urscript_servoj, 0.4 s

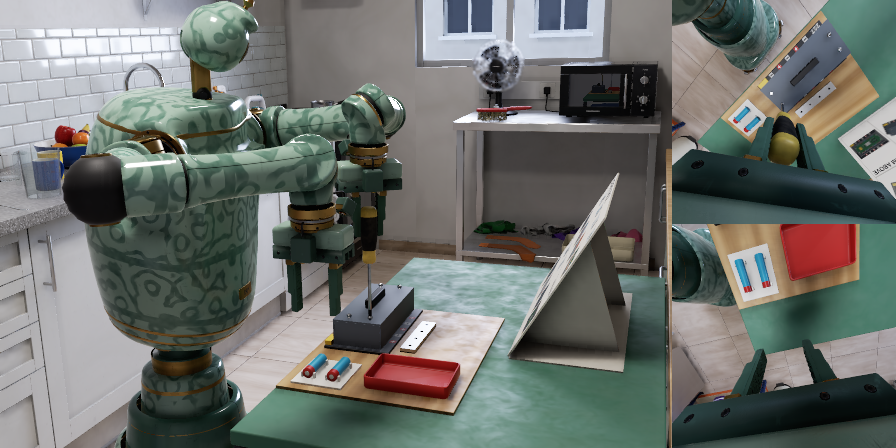R joints 117 72 -104 121 -119 109 -71, 417 -337 177, 0 0 -100, 99 -11 0, 50. L joints 107 -3 -82 82 -126 125 160, 433 -77 229, -3 4 -100, 89 46 -1, 29. Torso joints 276. Base. Camera 768 -1375 568, -28 93 -24, 96 28 -3
servoj([2.0493, 1.2614, -1.8139, 2.1032, -2.0764, 1.8959, -1.2434]) # right
rq_move(138) # right
servoj([1.8612, -0.0498, -1.4391, 1.4354, -2.2060, 2.1776, 2.7925]) # left
rq_move(188) # left
set_torso([0.276])
set_base([0.000, 0.000, 0.0000])

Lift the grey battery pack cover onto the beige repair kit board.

servoj([1.9398, -0.0567, -1.4909, 1.4365, -2.1189, 2.1351, 2.3649]) # left
rq_move(211) # left
set_base([0.000, 0.000, -0.0001])
